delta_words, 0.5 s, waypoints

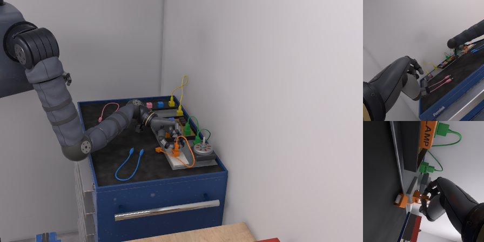R 29 796 1360, 35 46 -82, 93 -7 35, 0, tips 15 37 106, 18 59 110, 7 45 63, -10 43 56, -22 42 51. L -432 718 1680, 74 67 -3, -67 74 4, 8, tips 17 -30 106, 18 -64 108, 6 -43 74, -10 -40 66, -21 -39 60. Base. Camera 841, 3 45 89, 100 -6 0

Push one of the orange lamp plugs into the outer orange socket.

R right 1 up 14 near 3 tipnear 2 cw 3 tipleft 1 open 8t502494500i499506499m500499506r500498504l500499503 L right 0 open 1t500500500i500500500m500500500r500500500l500500500 B500500500
